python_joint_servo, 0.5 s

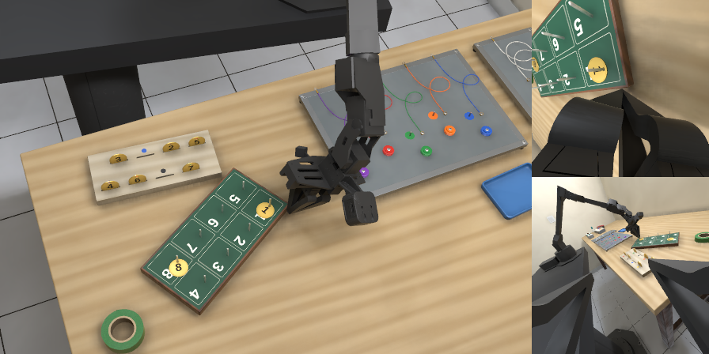R joints 27 0 148 123 59 33, 311 -180 187, 28 94 -19, 95 -30 -10, 66. L joints 8 42 81 37 52 -4, 570 297 25, 10 -49 -86, -15 85 -50, 0. Camera 1064 86 960, -51 16 -84, 23 97 5
right.servo_j([0.467, -0.007, 2.584, 2.143, 1.021, 0.577])
right.gripper.move(0.066)
left.servo_j([0.146, 0.727, 1.422, 0.645, 0.907, -0.063])
left.gripper.move(0.000)

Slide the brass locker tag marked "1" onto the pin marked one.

left.servo_j([0.152, 0.715, 1.421, 0.638, 0.927, -0.048])
